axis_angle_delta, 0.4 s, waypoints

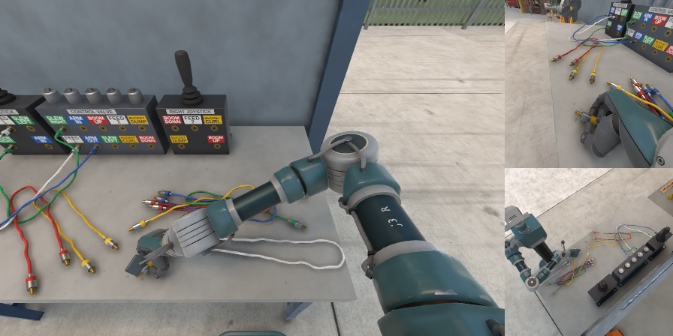R 279 249 -3, -38 27 -88, 62 79 -2, 1, tips 18 35 104, 19 58 106, 6 43 71, -10 40 63, -21 39 57. Base. Head 0 47. Camera 133 -1 522, 68 0 -73, 0 -100 0

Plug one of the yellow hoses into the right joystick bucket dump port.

position: -0.2 0.3 1.6; gripper: 0.0; thumb: 0.2 1.7 -0.8; index: 0.4 -1.8 -1.0; middle: 0.0 0.0 -0.5; ring: 0.0 0.0 -0.5; little: 0.1 0.1 -0.3
base: 0.0 0.0 0.0
